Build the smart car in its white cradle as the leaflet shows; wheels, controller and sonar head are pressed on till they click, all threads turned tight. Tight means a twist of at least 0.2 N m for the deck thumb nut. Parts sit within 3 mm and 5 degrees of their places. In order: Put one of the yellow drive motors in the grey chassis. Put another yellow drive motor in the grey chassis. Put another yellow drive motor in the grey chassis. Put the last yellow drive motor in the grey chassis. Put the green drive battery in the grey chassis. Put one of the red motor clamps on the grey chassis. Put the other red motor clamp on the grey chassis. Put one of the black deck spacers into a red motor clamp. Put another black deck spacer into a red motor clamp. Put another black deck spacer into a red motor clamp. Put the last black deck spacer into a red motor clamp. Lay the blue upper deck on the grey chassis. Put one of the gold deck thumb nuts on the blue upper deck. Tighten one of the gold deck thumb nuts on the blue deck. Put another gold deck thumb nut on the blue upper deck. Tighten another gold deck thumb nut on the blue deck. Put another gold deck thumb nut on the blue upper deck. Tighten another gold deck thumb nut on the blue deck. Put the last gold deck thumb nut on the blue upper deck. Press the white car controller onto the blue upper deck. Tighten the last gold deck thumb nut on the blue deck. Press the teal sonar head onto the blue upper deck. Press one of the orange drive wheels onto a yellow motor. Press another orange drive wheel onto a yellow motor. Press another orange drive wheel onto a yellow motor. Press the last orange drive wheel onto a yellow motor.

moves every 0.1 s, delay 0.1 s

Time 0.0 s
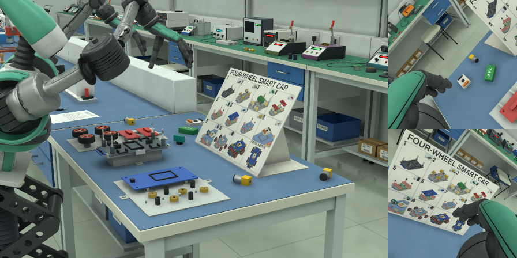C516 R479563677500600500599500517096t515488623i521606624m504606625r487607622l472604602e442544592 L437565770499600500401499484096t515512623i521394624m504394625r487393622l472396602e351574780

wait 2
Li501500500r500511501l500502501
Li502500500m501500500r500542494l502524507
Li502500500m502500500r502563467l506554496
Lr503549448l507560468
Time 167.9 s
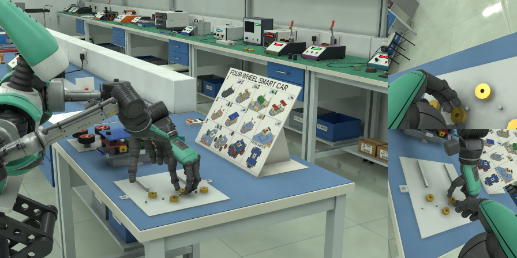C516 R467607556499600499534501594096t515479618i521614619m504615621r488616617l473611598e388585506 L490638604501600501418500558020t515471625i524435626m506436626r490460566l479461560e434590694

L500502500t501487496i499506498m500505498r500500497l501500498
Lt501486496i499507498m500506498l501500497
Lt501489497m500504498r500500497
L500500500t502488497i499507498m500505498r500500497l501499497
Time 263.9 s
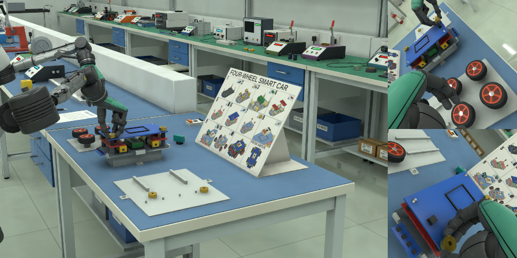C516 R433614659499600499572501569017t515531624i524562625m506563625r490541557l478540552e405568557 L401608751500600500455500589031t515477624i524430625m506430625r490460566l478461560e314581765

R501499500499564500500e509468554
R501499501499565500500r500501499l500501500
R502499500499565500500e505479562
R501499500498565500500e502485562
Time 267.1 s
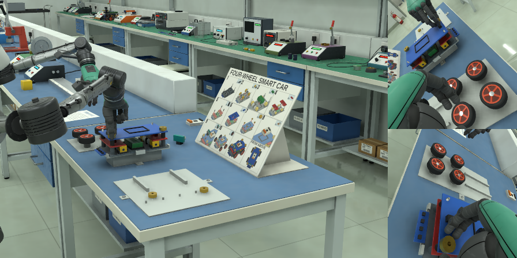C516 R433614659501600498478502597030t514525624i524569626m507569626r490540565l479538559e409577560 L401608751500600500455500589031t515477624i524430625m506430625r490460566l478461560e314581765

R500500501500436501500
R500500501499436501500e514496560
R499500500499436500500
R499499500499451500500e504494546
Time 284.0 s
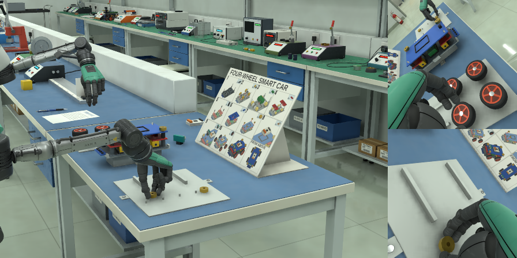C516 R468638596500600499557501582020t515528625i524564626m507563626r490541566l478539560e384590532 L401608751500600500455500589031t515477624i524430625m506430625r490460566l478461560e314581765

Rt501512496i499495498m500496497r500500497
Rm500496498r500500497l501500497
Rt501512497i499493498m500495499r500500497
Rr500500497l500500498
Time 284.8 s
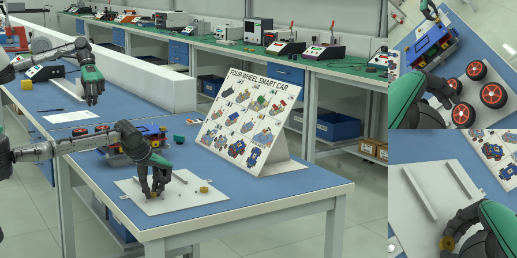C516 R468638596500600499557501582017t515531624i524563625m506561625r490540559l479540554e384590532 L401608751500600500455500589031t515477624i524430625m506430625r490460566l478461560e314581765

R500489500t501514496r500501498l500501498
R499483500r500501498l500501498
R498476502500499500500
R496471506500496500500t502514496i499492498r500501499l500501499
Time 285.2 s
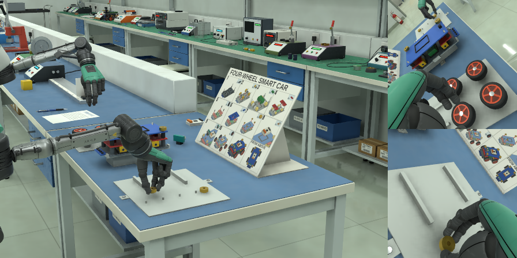C516 R468633596500600499558501582016t515531624i524563625m507561625r490542557l478541552e384590532 L401608751500600500455500589031t515477624i524430625m506430625r490460566l478461560e314581765

R491470515500488500500
R485473526500480500500
R479478537499472500500
R475482543499467500500e520480517 Le499500500
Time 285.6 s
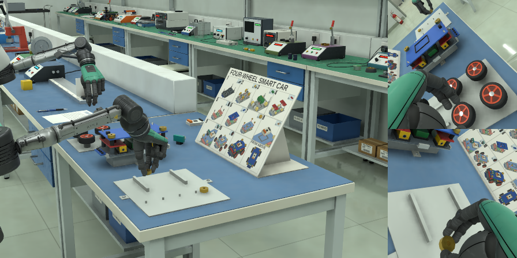C516 R464622604500600499541501591016t515531624i524563626m507561625r490542556l478542551e387587534 L401608751500600500455500589031t515477624i524430625m506430625r490460566l478461560e314581765

R473484547500465501500e521478521
R473484547501464501500e523477525
R472486547500464501500t502512496e525479530
R473484547500464500500e525479534
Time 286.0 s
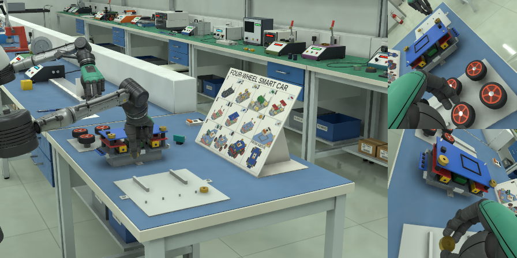C516 R453616622500600499492501600016t515531624i524563626m507561625r490542556l478542551e396579542 L401608751499600500455500589031t515477624i524430625m506430625r490460566l478461560e314581765

R472484547500464500500e525480539
R472485547501464501500t502514496e524482543
R472485547501464501500i498492497e522484547
R473485547500464500500t502515496e520485552
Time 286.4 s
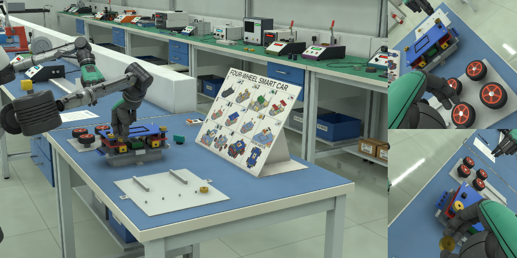C516 R443610642500600499445501584016t515531624i524563626m507561625r490542556l478542551e406571557 L401608751500600500455500589031t515477624i524430625m506430625r490460566l478461560e314581765

R473485547500464500500i498491497e517486557
R472484548500464500500
R472485547500464500500t502515495
R473487546500465500500m499494498e504493567
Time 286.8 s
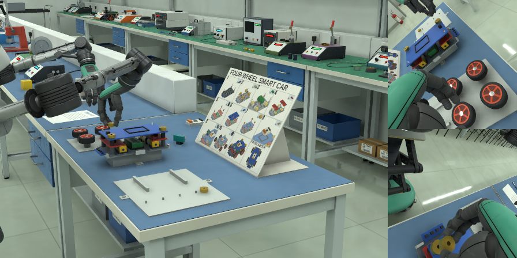C516 R432604661500600499411501546016t515531624i524563625m507561625r490542556l478542551e413565579 L401608751500600500455500589031t515477624i524430625m506430625r490460566l478461560e314581765

R476491541500469501500e499496561
R480498534499474500500e495498552
R487510522500483500500
R493519511500491500500
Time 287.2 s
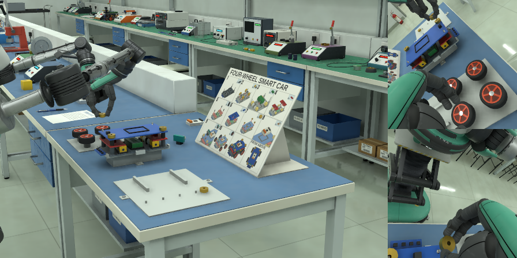C516 R423601677500600499400500506016t515531624i524563625m506561625r490542556l478542551e414564603 L401608751500600500455500589031t515477624i524430625m506430625r490460566l478461560e314581765

R498520503
R499514500
R500507500
hold
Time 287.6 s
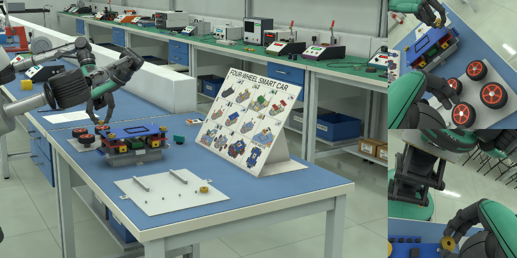C516 R422608679499600499400499502016t515531624i524563625m506561625r490542556l478542551e414567607 L401608751500600500455500589031t515477624i524430625m506430625r490460566l478461560e314581765

hold
hold
R501501500
R501503500
R502506501
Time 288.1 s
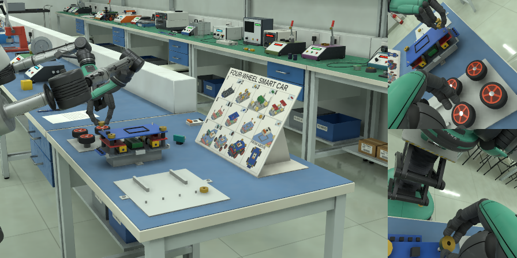C516 R422609679499600499400499502016t515531624i524563625m506561625r490542556l478542551e415567607 L401608751500600500455500589031t515477624i524430625m506430625r490460566l478461560e314581765

R502506501t501515496
R501505501
R500504500
R499503499
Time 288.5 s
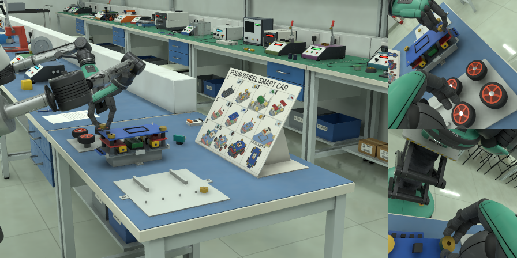C516 R423611679499600499400499502016t515531624i524563625m506561625r490542556l478542551e415568608 L401608751500600500455500589031t515477624i524430625m506430625r490460566l478461560e314581765

R500503499t501513496i499491497m500495498
R500503500t501512496i499492497
Rt501511497i499492498m500496499e499498500
R500501500m500496498
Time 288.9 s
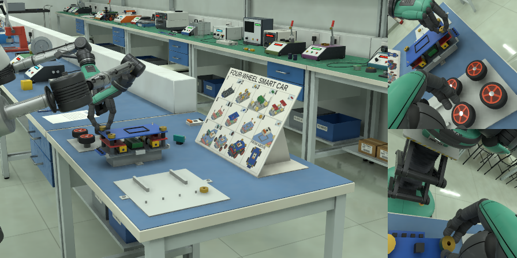C516 R423613679499600499400499502016t514531624i524563625m506562625r490542556l478542551e415569607 L401608751500600500455500589031t515477624i524430625m506430625r490460566l478461560e314581765

Rt502513496m500495498
hold
Rt502512496
hold
R500500500500513500500
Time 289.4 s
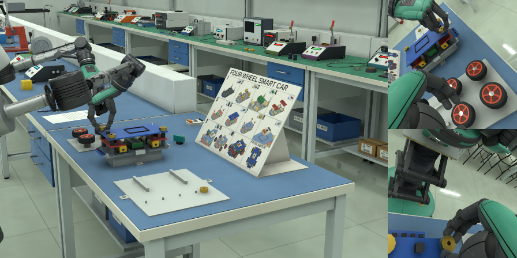C516 R423613679499600499400499502016t514531624i524563626m506562625r490542556l478542551e415568608 L401608751500600500455500589031t515477624i524430625m506430625r490460566l478461560e314581765

R500501499500537499500t502514496i498491497
R500501498500556499500t502515496m500494498
R500500498501563499500i498491497
R501500499501564500500e492490441
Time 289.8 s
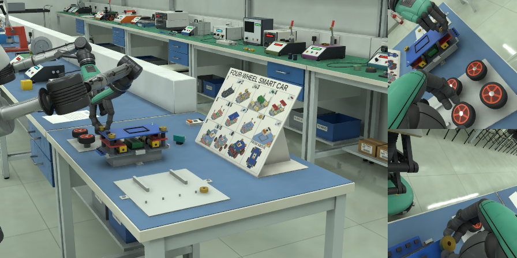C516 R423613679500600498415501553016t513531624i524562625m506562625r490542556l478542551e416568595 L401608751500600500455500589031t515477624i524430625m506430625r490460566l478461560e314581765

R500500499501565500500
R500500499501562500500e480473459
R500500499501556499500t503513496m500495498
R500501499500551499500e475460489
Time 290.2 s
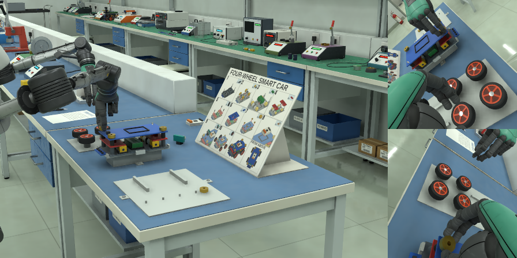C516 R423613678500600498485502599016t514531624i524563625m506562625r490542556l478542551e411562575 L401608751500600500455500589031t515477624i524430625m506430625r490460566l478461560e314581765

R499500499500547499500
R499500499500545500500t502512496i499492497e481468507
R499501499500545500500t502513496i499491497e492484511
R499501499500549500500t503514496m500494498e503496518
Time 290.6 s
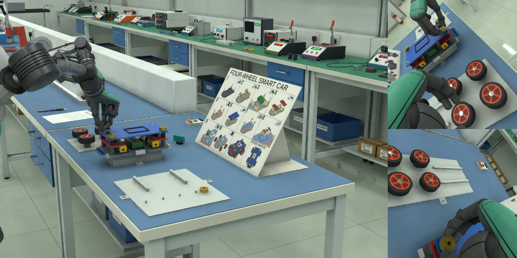C516 R423613678500600498548502588016t514531624i524563625m506562625r490542556l478542551e402547574 L401608751500600500455500589031t515477624i524430625m506430625r490460566l478461560e314581765

R500501500500554499500i498490497e511505528
R500500500500558499500t503515496e514508541
R500501500500562500500
R499500500499564500500
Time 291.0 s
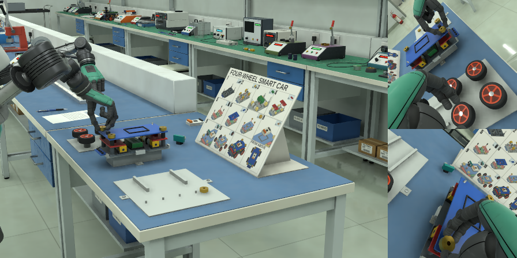C516 R423613678500600499595500532016t514531624i524562625m507561625r490542556l478542551e405547583 L401608751500600500455500589031t515477624i524430625m506430625r490460566l478461560e314581765

R499500501499565500500
R499501501499565500500t503514496i498493498m500496498e490498560
R500501500499565500500t503513496m500497498e488502555
R500500500499564500500t504512497i499494498m500497499e488506550
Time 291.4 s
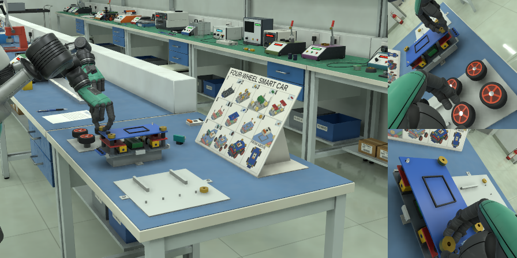C516 R423613678500600500584500446016t514530624i523562625m507561625r490542556l478542551e403545606 L401608751500600500455500589031t515477624i524430625m506430625r490460566l478461560e314581765

R500500501499564500500
R499500501500547501500t504515496i499493498m499496499
R499501500500523501500
Rt504513496m500495498
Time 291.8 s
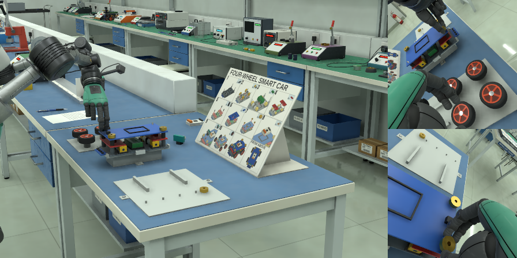C516 R423613679501600499527499404016t514531624i523562625m506562625r490542556l478542551e400549622 L401608751500600500455500589031t515477624i524430625m506430625r490460566l478461560e314581765

Rt504512496m500496498
Rt503512497i499493498
Rt502508498i499495498m500498499
Rt500502500i500499500m500499500
R500500500500493501500t500499500i500501500m500501500e498496499
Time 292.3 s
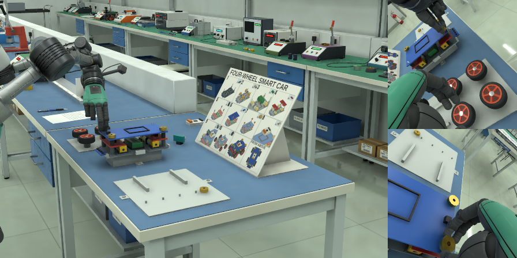C516 R422613679500600499525499403017t515530624i523562625m506561625r490542556l478542551e400549623 L401608751500600500455500589031t515477624i524430625m506430625r490460566l478461560e314581765

R501501500500471501500t500499500i500501500m500502500
R501501500500449500500t500498500i500502500m500502500
R500500500500438500500t500498500i500502500m500503500e504485461
R499499500500436500500t500496500i500504500m500506500r500499502l500499501
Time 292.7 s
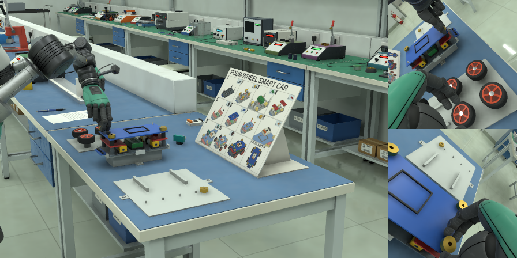C516 R423613679500600499558499418021t515528624i524564625m506564625r490542556l478542551e401547618 L401608751500600500455500589031t515477624i524430625m506430625r490460566l478461560e314581765

R499499499500436500500r500499504l501498505e508495447
R499499499500436500500l500499503
R499499499500437500500i500501500r500499506l501498503e512513440
R499499499500437501500l501498503
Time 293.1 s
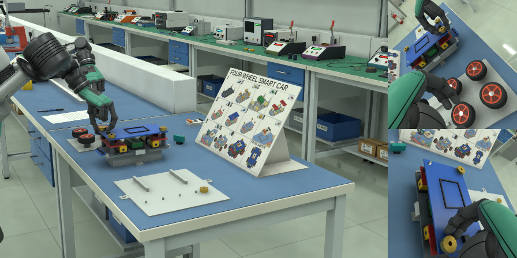C516 R423613679500600498600500493029t514524624i524568625m506569625r490541560l478540555e403544597 L401608751500600500455500589031t515477624i524430625m506430625r490460566l478461560e314581765

R500500499500439501500r500499505e510527446
R501500499501442501500r500500502
R501500499501445501500r500500501l500500501
R501500500501447501500l500500501e508529478
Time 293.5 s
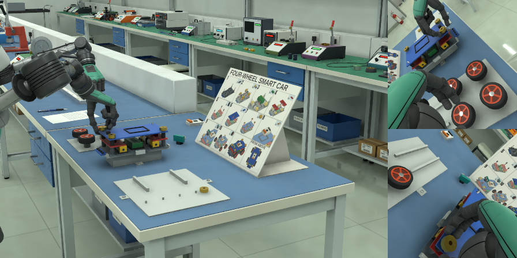C516 R423613679500600497578501563030t514524624i524569625m506569625r490540565l479538557e407554576 L401608751500600500455500589031t515477624i524430625m506430625r490460566l478461560e314581765

R501500500501448501500e512535491
R501499500500448501500l500501501e516540501
R502501499500447501500r500500501
R502501500500443501500
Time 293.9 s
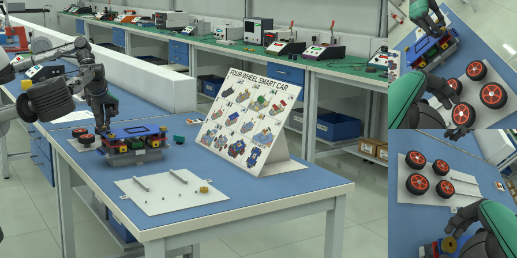C516 R422613678501600498506502600030t514524624i524569625m506569625r490540565l479538559e412568571 L401608751500600500455500589031t515477624i524430625m506430625r490460566l478461560e314581765

R501500500500438501500l500500501e513518540
R499500500500436501500
R499499501500435501500e506507558
R500501501499435501500
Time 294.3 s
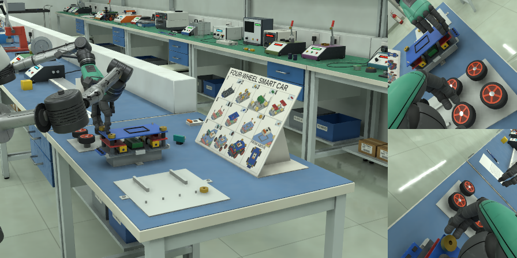C516 R423613678501600499430501572030t514524624i524569625m506569625r490540566l479539560e417577585 L401608751500600500455500589031t515477624i524430625m506430625r490460566l478461560e314581765

R500500501499441501500
R499500500499463500500
R499499500499485500500
hold
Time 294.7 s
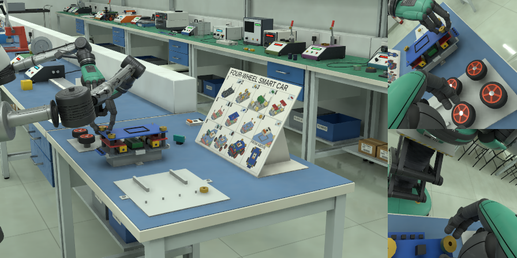C516 R423614679499600500400499504030t514524624i524569625m506569625r490540566l479539560e418579606 L401608751500600500455500589031t515477624i524430625m506430625r490460566l478461560e314581765

hold
hold
hold
Rt501503500i500497500m500497500
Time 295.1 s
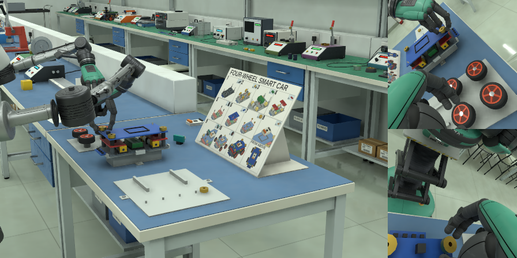C516 R423613679499600499400499502030t514524624i524569625m506569625r490540566l479539560e417579607 L401608751500600500455500589031t515477624i524430625m506430625r490460566l478461560e314581765

R500500500500501499500t501505500i500495500m500495500
Ri500495500m500495500e500496499
Rt500504500i500496500m500495500
Rt500501500i500499500m500499500
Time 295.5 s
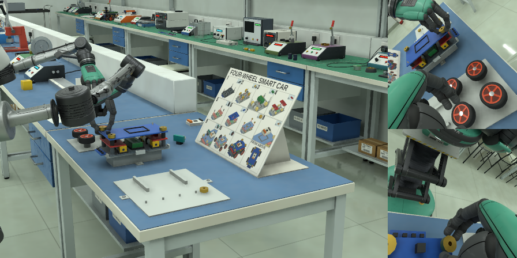C516 R423613679500600499400500503022t515528624i524564625m506565625r490540566l479539560e417578607 L401608751500600500455500589031t515477624i524430625m506430625r490460566l478461560e314581765

R500499499500504500500t500506499i500497499m500498499r500500498l500500499
R500500499500524500500t501511497i499495498m500495498r500500497l501500497
R500500499500547500500t501514496i499493498m500493497e504499453
R500499499500561500500t502514495r500500497l501501497
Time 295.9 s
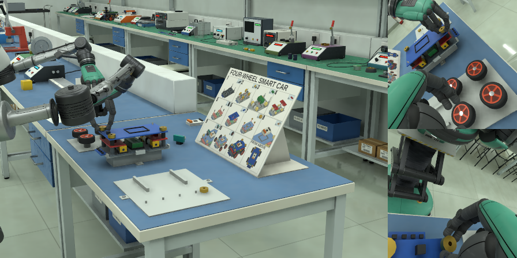C516 R423613679500600499400500507019t515530624i524563625m506564625r490540565l478539559e418578604 L401608751500600500455500589031t515477624i524430625m506430625r490460566l478461560e314581765

R499499499501564500500i499493498m500493497r500500497
R499500499501564499500l500500498e492490444
R499499500501563499500t502513496r500500497l500500498
R499499500501559500500l500500498e487478464
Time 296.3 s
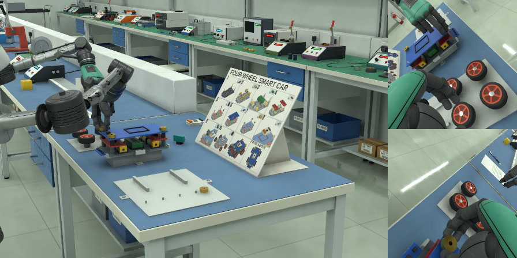C516 R423614679501600498446502584017t515531623i524562625m506564625r491540561l479540555e417576581 L401608751500600500455500589031t515477624i524430625m506430625r490460566l478461560e314581765

R499499500501555500500r499500497l500501498
R499499500501552499500
R499499500501552499500e490473499
R500499500500552500500t503513496r500501499l500501498
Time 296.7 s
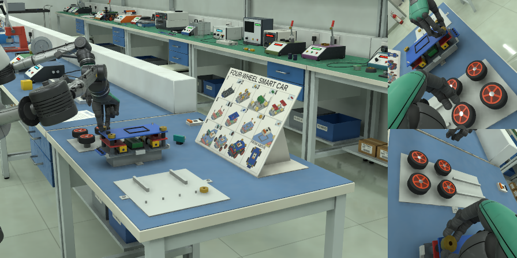C516 R423614679500600498521502598017t515531623i524562625m506563625r490540558l479540553e411567571 L401608751500600500455500589031t515477624i524430625m506430625r490460566l478461560e314581765

R500499500500555500500
R500499501500559499500e494468539
R500499501500562499500r500501499
R500499501499564499500e491472559
